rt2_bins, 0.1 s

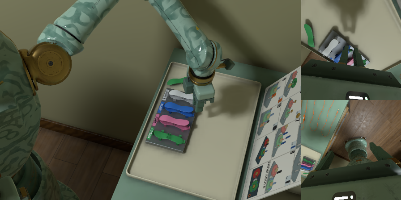R 449 17 277, 0 0 -100, 0 -100 0, 110. L 255 600 72, 0 1 -100, 96 -28 0, 16. Base. Camera 881 111 1096, -54 29 -79, 48 88 0

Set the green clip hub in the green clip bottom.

0 128 128 128 128 128 128 0 132 109 128 128 129 110 222 128 128 128
